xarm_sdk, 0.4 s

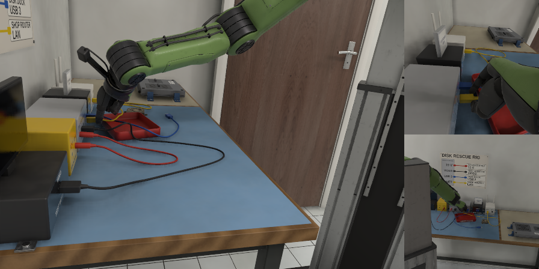R 326 -671 42, 19 -45 -87, -87 -49 6, 2, tips 4 40 119, 15 67 126, 6 46 62, -11 44 56. Base. Camera 814 -99 268, -83 -45 -33, -51 86 10
arm.set_servo_cartesian([325.6, -670.6, 41.6, 175.9, -29.0, -58.6])
arm.set_gripper_position(14)
arm.move_thumb(3.8, 39.7, 119.4)
arm.move_index(14.8, 67.0, 125.5)
arm.move_middle(6.0, 45.5, 62.4)
arm.move_ring(-10.6, 43.6, 55.8)
base.move(0.0, 0.0, 0.0)

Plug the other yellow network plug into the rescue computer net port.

arm.set_servo_cartesian([328.7, -667.6, 42.2, 176.4, -28.7, -58.9])
arm.set_gripper_position(134)
arm.move_thumb(16.4, 25.4, 123.6)
arm.move_index(14.8, 72.0, 125.5)
arm.move_middle(6.0, 43.5, 70.7)
arm.move_ring(-10.6, 42.6, 60.8)
